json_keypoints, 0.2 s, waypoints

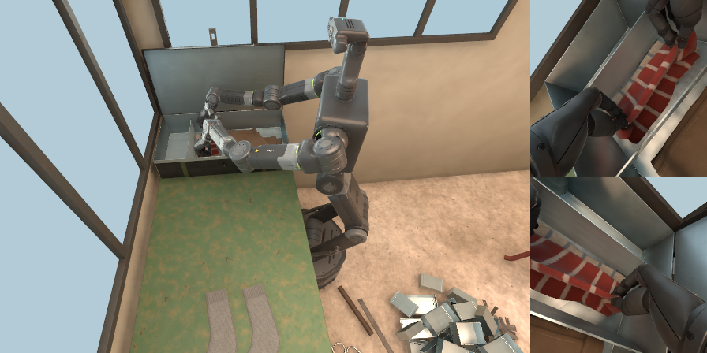R 657 -228 879, -20 -5 -98, 95 25 -21, 0, tips 16 40 125, 22 51 126, 7 51 126, -13 47 122, -27 49 110. L 590 -43 878, -21 0 -98, -98 1 21, 0, tips 20 -42 125, 22 -55 127, 8 -51 125, -13 -47 122, -27 -49 110. Base. Camera 74 890 1933, 14 -62 -77, -97 -22 0
{"right": {"points": [680.9, -221.3, 996.7, 647.5, -230.2, 881.3, 666.4, -225.2, 877.2], "thumb": [15.8, 40.2, 124.8], "index": [22.0, 50.7, 125.8], "middle": [6.9, 50.7, 125.9], "ring": [-12.7, 47.3, 121.9], "little": [-27.1, 49.2, 109.6]}, "left": {"points": [615.4, -43.6, 995.4, 580.3, -43.1, 880.2, 599.9, -43.4, 876.0], "thumb": [19.6, -41.6, 125.4], "index": [22.4, -55.3, 127.0], "middle": [8.2, -50.5, 125.4], "ring": [-12.8, -47.2, 121.7], "little": [-27.2, -49.4, 109.5]}, "base": [0.0, 0.0, 0.000]}

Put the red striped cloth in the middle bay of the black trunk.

{"right": {"points": [678.7, -221.9, 988.1, 641.9, -232.2, 873.9, 660.7, -227.0, 869.2], "thumb": [21.0, 80.7, 101.6], "index": [18.1, 27.5, 114.3], "middle": [5.1, 38.5, 119.3], "ring": [-12.6, 47.5, 121.9], "little": [-27.5, 49.6, 109.6]}, "left": {"points": [613.8, -45.1, 987.3, 575.8, -44.9, 873.1, 595.2, -45.2, 868.4], "thumb": [20.2, -83.2, 101.7], "index": [18.4, -28.5, 114.3], "middle": [5.0, -38.9, 118.7], "ring": [-12.8, -47.9, 121.7], "little": [-27.3, -49.3, 109.5]}, "base": [0.1, -0.1, 0.000]}
